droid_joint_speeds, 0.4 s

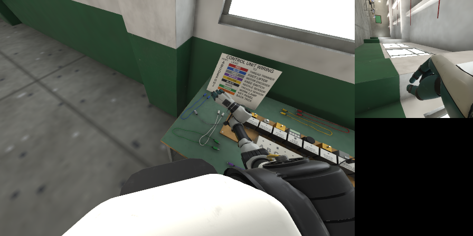R joints 10 28 53 -33 59 6, 547 -369 190, 96 7 -26, 11 79 60, 0, tips 15 37 125, 16 56 125, 6 43 74, -10 40 66, -21 39 60. Torso joints 433. Base. Head -12 57. Camera 60 -20 762, 52 -11 -84, -21 -98 0

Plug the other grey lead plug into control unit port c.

[0.01, -0.01, 0.02, -0.85, 0.02, 0.27, 1.00, 0.000, 0.000, 0.000, 0.000, 0.000, 0.000, 0.000, 0.000, 0.000, 0.000, 0.000, 0.000, 0.000, 0.000, 0.000, 0.000, 0.000, 0.000, 0.000, 0.00, 0.00]
